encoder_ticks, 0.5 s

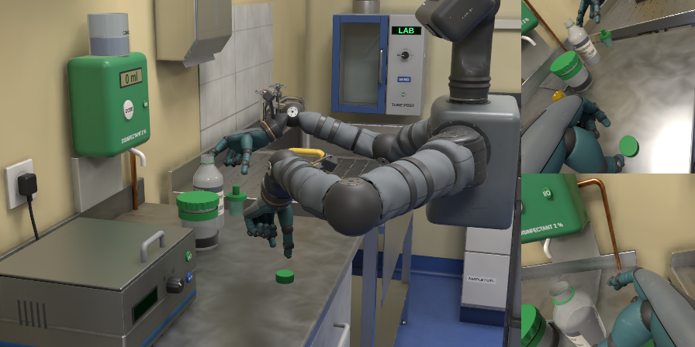R joints 53 42 -25 68 -104 57 -149, 627 -235 134, 19 73 -66, 97 -25 1, 96, tips 15 -12 123, 24 104 125, 6 106 126, -10 41 65, -21 39 59. L joints 80 65 -84 123 85 -51 16, 388 108 75, -12 -13 -98, -71 70 0, 29, tips 15 -17 124, 15 -77 126, 6 -44 74, -10 -41 66, -22 -40 60. Torso joints 748. Camera 36 1366 568, 29 -92 -26, -96 -29 -1
2651,2522,1758,2821,870,2701,348,96,15,-12,123,24,104,125,6,106,126,-10,41,65,-21,39,59,2963,2789,1092,3446,3018,1464,2229,29,15,-17,124,15,-77,126,6,-44,74,-10,-41,66,-22,-40,60,748

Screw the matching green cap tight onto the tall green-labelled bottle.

2619,2502,1812,2821,891,2688,351,96,15,-12,123,24,106,125,6,107,125,-10,40,66,-21,39,60,2963,2789,1092,3446,3018,1463,2230,29,16,-16,125,15,-77,126,6,-44,75,-10,-41,67,-21,-40,60,747
